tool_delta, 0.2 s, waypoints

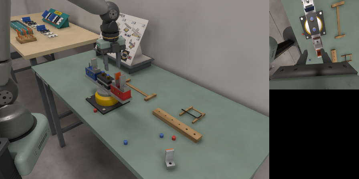R -95 387 808, 0 100 0, 85 0 52, 46. Base. Camera 1433, 0 53 85, 100 0 0

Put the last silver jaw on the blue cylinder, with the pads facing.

R387507514500500511500 B500500500
